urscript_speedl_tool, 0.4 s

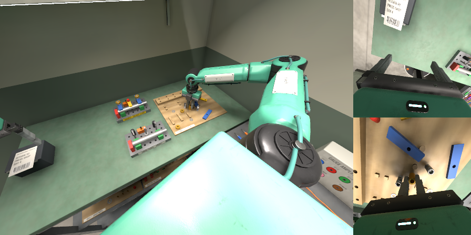R 91 534 578, 1 100 0, 85 -1 -52, 18. L -510 347 162, 0 100 0, 77 0 64, 110. Base. Head -40 48. Camera 1440, 0 75 66, 100 0 0

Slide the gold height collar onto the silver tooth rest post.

speedl(in_tool([-0.045, -0.016, -0.168, 0.00, 0.00, -0.07]), a=5) # right
rq_move(254) # right
speedl(in_tool([0.000, 0.000, 0.000, 0.00, 0.00, 0.00]), a=5) # left
rq_move(0) # left
set_base([0.000, 0.000, 0.000])
set_head([0.00, 0.00])
